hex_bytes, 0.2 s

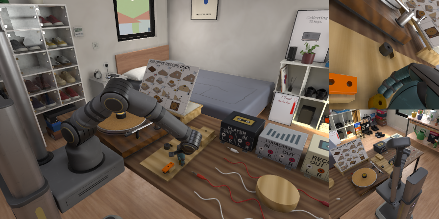R 64 613 706, 0 100 0, -15 0 99, 27, tips 13 21 104, 17 59 105, 4 62 105. Base. Camera 1417, -1 44 90, 100 2 0

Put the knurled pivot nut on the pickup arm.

80080080080080080094A7FF7B780F80083080E80080E80D800800800
